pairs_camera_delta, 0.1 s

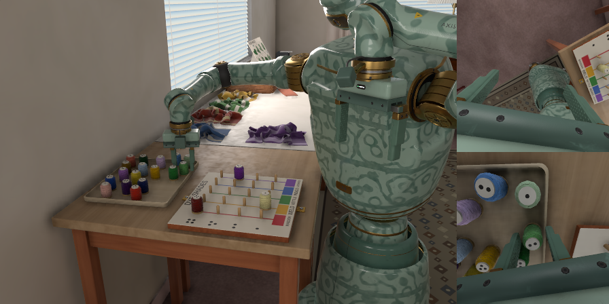R -143 48 1308, 3 94 35, 100 -3 -2, 42. L 248 -15 736, 3 94 35, -51 -28 81, 110. Base. Camera 524, -3 -94 -35

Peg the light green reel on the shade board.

R: position x=-1 y=+1 z=+1 rotation rx=-0.1 ry=+0.0 rz=+0.1 | L: position x=+0 y=+0 z=+0
